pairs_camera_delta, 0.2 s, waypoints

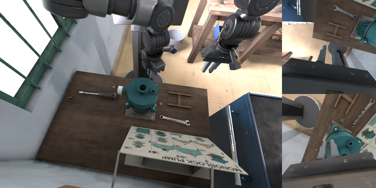R 47 -97 645, -2 44 90, 53 77 -36, 12. L 293 -107 591, -2 44 90, -99 -11 3, 19. Base. Camera 758, 1 -45 -89

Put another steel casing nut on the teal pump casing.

R: position x=+36 y=+32 z=+22 rotation rx=-0.2 ry=-1.8 rz=-3.8 grip=-12 | L: position x=-1 y=+1 z=+0 rotation rx=-0.1 ry=-0.1 rz=+0.2 | base forward=+0 left=+0 turn_left=+0.0
